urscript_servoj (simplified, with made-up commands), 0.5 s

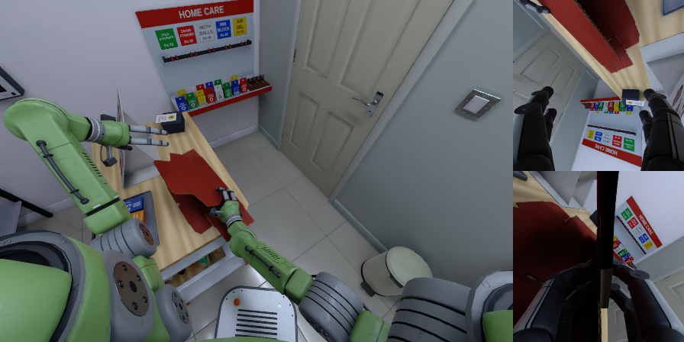R joints -52 -32 91 6 47 29 -15, 497 194 918, 84 51 -17, 45 -49 75, 0, tips 19 -5 145, 18 7 146, -18 5 146, -18 -7 147. L joints 42 -5 87 54 88 -138 -57, 531 417 1168, 62 -19 -76, 2 97 -23, 126, tips 18 74 147, 18 -74 147, -18 -74 147, -18 74 147. Torso joints 738. Base. Head 4 52. Camera 107 8 1578, 62 5 -78, 8 -100 0
right: servoj([-0.9043, -0.5662, 1.5910, 0.1004, 0.8223, 0.5038, -0.2584])
right: rq_move(255)
right: set_thumb([0.019, -0.005, 0.145])
right: set_index([0.018, 0.007, 0.146])
right: set_middle([-0.018, 0.005, 0.146])
right: set_ring([-0.018, -0.007, 0.147])
left: servoj([0.7362, -0.0953, 1.5179, 0.9409, 1.5402, -2.4026, -0.9888])
left: rq_move(0)
left: set_thumb([0.018, 0.074, 0.147])
left: set_index([0.018, -0.074, 0.147])
left: set_middle([-0.018, -0.074, 0.147])
left: set_ring([-0.018, 0.074, 0.147])
set_torso([0.738])
set_base([0.000, 0.000, 0.0000])
set_head([0.0785, 0.9012])

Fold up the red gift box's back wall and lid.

right: servoj([-0.6858, -0.6967, 1.5320, 0.4851, 0.9658, 0.0073, 0.3271])
right: set_thumb([0.018, 0.016, 0.131])
right: set_index([0.018, -0.029, 0.121])
right: set_middle([-0.018, -0.028, 0.123])
right: set_ring([-0.018, 0.031, 0.120])
left: servoj([0.7357, -0.0930, 1.5164, 0.9393, 1.5394, -2.4021, -0.9891])
